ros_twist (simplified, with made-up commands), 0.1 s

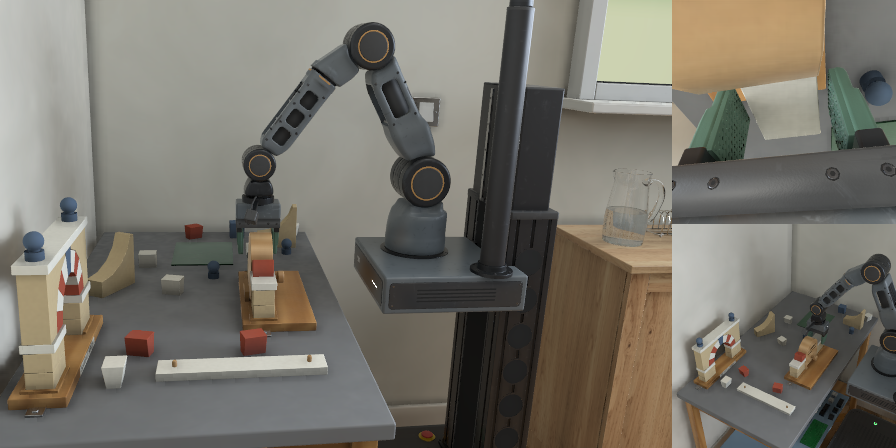R 424 6 94, 0 -1 -100, 100 0 0, 62. Base. Camera 504 1375 510, -18 -95 -25, -98 17 5

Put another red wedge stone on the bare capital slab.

twist: {linear: {x: 0.001, y: 0.000, z: 0.119}, angular: {x: 0.00, y: 0.00, z: 0.00}}
gripper: {position: 0.062}
cmd_vel: {linear: {x: 0.000, y: 0.000}, angular: {z: 0.00}}
